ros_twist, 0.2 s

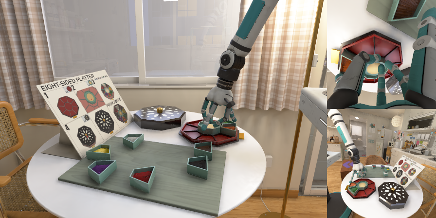R 455 -115 816, 24 0 -97, 85 -49 20, 17, tips 0 -16 146, 111 -36 131, 10 13 147, -10 13 147, -110 -35 132. Base. Camera 385 729 1138, 30 -91 -30, -95 -30 -2

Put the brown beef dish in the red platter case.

twist: {linear: {x: 0.022, y: 0.098, z: 0.001}, angular: {x: 0.08, y: -0.03, z: -0.80}}
gripper: {position: 0.017}
thumb: {thumb_x: 0.000, thumb_y: 0.000, thumb_z: 0.000}
index: {index_x: 0.000, index_y: 0.000, index_z: 0.000}
middle: {middle_x: 0.000, middle_y: 0.000, middle_z: 0.000}
ring: {ring_x: 0.000, ring_y: 0.000, ring_z: 0.000}
little: {little_x: 0.000, little_y: 0.000, little_z: 0.000}
cmd_vel: {linear: {x: 0.000, y: 0.000}, angular: {z: 0.00}}
